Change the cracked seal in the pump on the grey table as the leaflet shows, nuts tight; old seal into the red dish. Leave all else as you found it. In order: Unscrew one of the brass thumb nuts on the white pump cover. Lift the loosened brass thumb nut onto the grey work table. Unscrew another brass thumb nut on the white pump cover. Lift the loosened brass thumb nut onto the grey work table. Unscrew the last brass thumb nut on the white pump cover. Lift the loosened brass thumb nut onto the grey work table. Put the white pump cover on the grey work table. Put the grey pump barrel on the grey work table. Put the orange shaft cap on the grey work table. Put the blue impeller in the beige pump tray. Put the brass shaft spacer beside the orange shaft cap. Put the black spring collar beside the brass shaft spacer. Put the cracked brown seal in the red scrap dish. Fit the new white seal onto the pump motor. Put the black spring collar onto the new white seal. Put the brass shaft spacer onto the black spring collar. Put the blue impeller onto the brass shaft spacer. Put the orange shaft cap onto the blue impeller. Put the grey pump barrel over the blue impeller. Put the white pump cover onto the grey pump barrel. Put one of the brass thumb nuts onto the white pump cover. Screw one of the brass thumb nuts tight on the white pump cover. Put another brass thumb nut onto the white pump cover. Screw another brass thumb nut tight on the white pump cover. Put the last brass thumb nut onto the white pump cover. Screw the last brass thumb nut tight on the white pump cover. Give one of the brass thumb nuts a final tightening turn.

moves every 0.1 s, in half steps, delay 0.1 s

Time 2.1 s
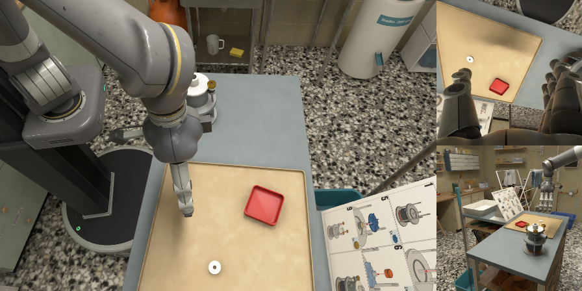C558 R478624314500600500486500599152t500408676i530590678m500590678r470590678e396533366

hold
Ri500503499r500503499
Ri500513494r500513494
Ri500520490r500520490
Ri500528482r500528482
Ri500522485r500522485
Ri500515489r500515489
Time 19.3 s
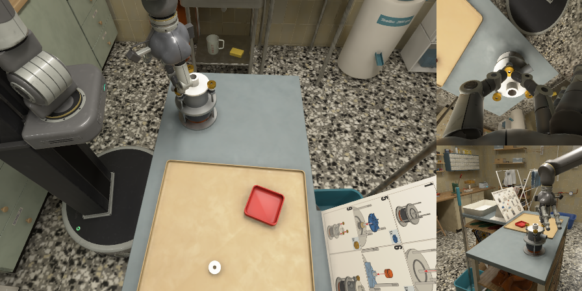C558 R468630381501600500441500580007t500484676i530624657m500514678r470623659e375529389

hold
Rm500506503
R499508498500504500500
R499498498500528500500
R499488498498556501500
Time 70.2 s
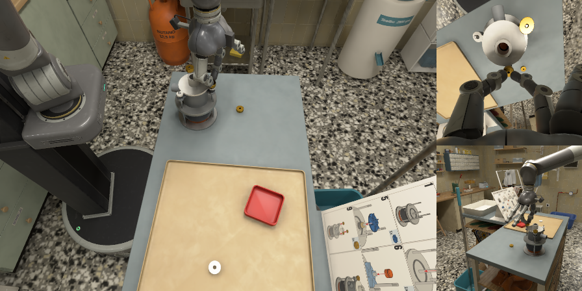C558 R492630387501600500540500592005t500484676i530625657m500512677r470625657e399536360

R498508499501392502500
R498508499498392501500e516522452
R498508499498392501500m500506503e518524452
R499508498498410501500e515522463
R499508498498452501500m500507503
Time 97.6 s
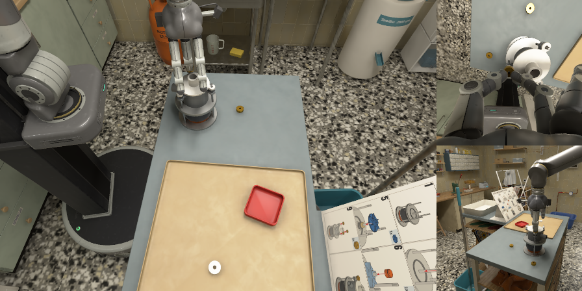C558 R474630404500600500532500405005t500484676i530625657m500513677r470625657e382530387

R501508502501404502500m500502502
R501508502501406502500
R501508502501406502500m500503502
R499508502500406500500
R499508502501406502500m500504503
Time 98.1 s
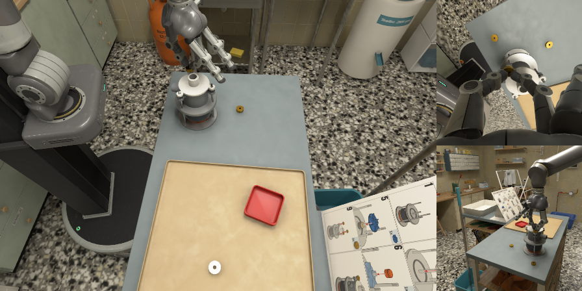C558 R475630404500600499591499458005t500484676i530625657m500512677r470625657e383530387

R499508502501406502500
R499508502501404502500m500504503
R497508503501404502500m500505503
R498508501501406502500m500506503
R498510501501406502500
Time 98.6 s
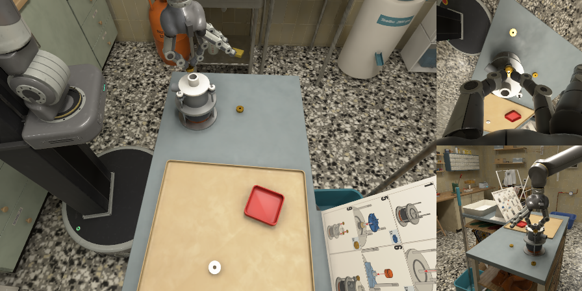C558 R475630404501600500589499545005t500484676i530625657m500512678r470625657e382530387

R498510501499406502500
R498508501499406502500m500506503
R498510501499406502500m500506502
R498510501499406502500m500507502
R498510501499406502500
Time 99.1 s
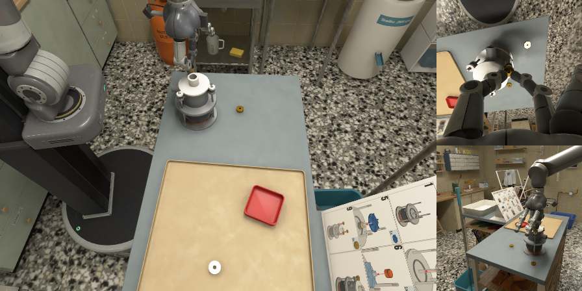C558 R475630404500600500512500599005t500484676i530625657m500513678r470625657e383530387

R498508501500404500500m500507503
R498508499500404500500
R498508499498406501500
R498508499498408501500m500507503
R498508499499434502500
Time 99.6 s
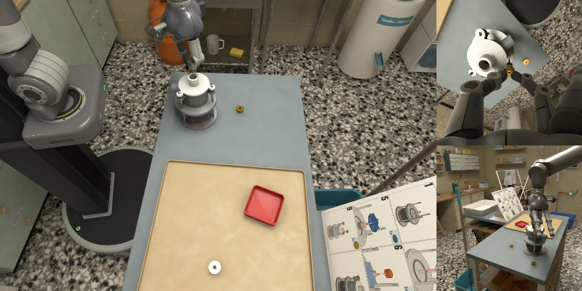C558 R475630404501600500436500577006t500484676i530625657m500514678r470625657e382530387

R498508499499472502500
hold
hold
hold
R498496499500528500500m500507504
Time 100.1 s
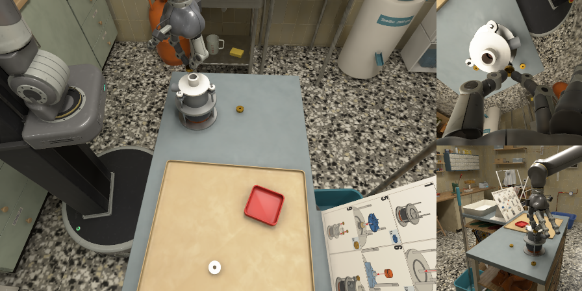C558 R475630404500600500422500562006t500484676i530625657m500514678r470625657e383530387

R498488499500560500500
R500488500500578500500m500502501
R500494500498590501500m500496498
R500498500498594501500m500494497
R500500500500594500500
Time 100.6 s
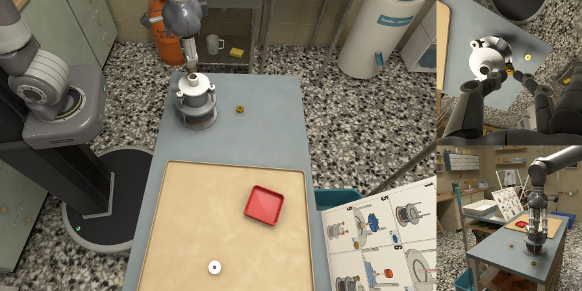C558 R475628404500600500487500599009t500484676i530625657m500516679r470625657e382530387

R500500500500596500500
R500500500500596500500
R500500500500594500500
R500500500500594500500
R500500500500596500500
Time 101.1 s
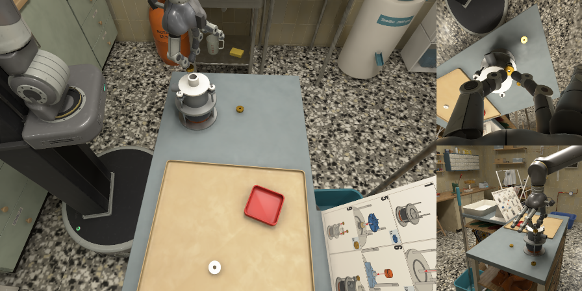C558 R475628404500600500571500570007t500484676i530625657m500514678r470625657e382530387

R500500500499596498500
R500500500499594498500
R500500500500594500500
R500500500500596500500
R500500500500594500500
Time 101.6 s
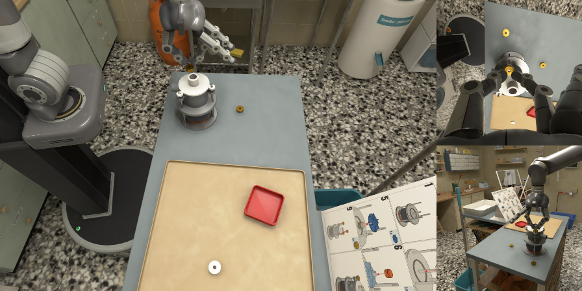C558 R475628404500600500599500484007t500484676i530625657m500514678r470625657e382530387

R498500501502594499500
R500500500502596499500
R499500498500596500500
R500500500500594500500
R500500500500594500500
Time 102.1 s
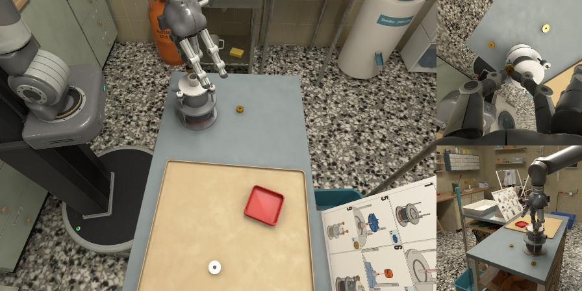C558 R475628404500600500554500416007t500484676i530625657m500514678r470625657e382530387

R500500500500596500500
R500500500500596500500
R500502500500594500500
R500504500500592500500
R500506500500592500500
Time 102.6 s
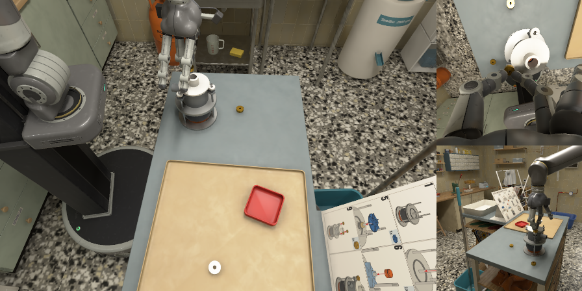C558 R475628404500600500465500406007t500484676i530625657m500514678r470625657e382529387

R500508500500590500500
R500510500500590500500
R500510500500554500500
R500508500500478500500
R501508502500422500500
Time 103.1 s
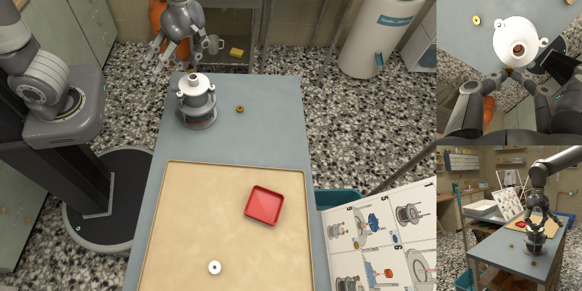C558 R475630404500600500415500447006t500484676i530625657m500513678r470625657e382530387

R500508500498404501500
R502508499500404500500
R502508501500404500500
R502508501500404500500
R502508501500406500500m500502502
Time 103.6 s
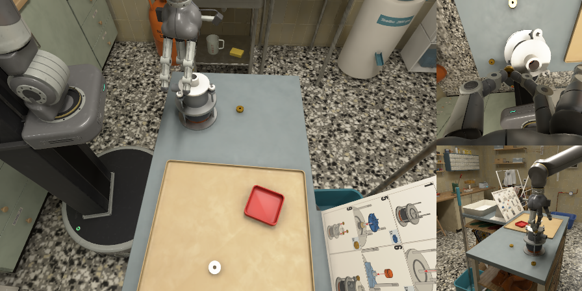C558 R474630404500600499488499401006t500484676i530625657m500513677r470625657e383530387

R501508502502406499500
R501508502502404501500
R501508502501406502500
R501508502500406500500
R499508502500404500500m500503502
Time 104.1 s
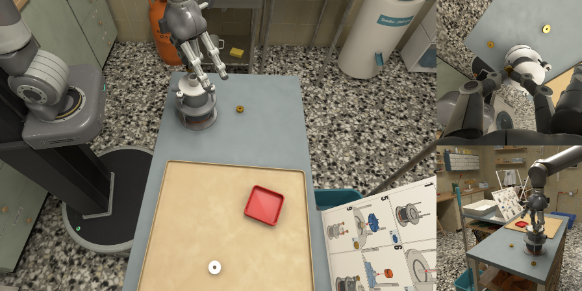C558 R475630404500600500570499429005t500484676i530625657m500512677r470625657e383530387

R499508502501404502500m500504503
R499508502501406502500
R499508502501406502500m500504503
R499508502501406502500m500505503
R499508502501406502500
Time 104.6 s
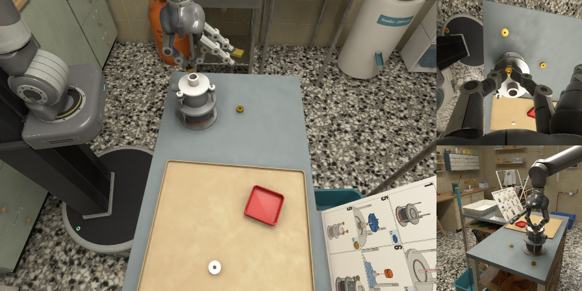C558 R475630404501600500599499511005t500484676i530625657m500512678r470625657e382530387

R498508501501406502500m500506503
R498508501499406502500
R498508501499404502500
R498510501499404502500m500506503
R498510501501406502500m500507503
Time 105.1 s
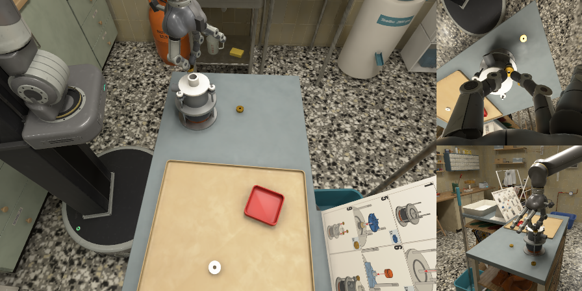C558 R475630404501600500545500589005t500484676i530625657m500512678r470625657e382530387

R498508501501406502500
R498508501498406501500
R498510501498406501500m500508503
R498510499499406502500
R498510499499406502500
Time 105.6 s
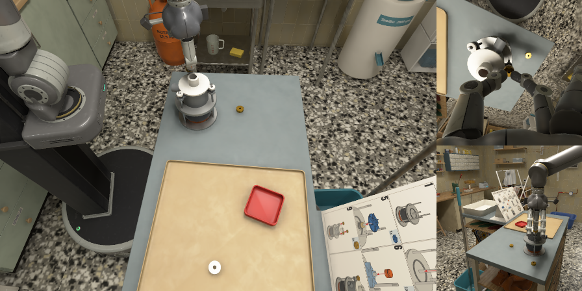C558 R475630404501600501467500594005t500484676i530625657m500513678r470625657e382530386

R498510499498406501500
R498510499498434501500
R498510499500472500500
Rm500508503
hold
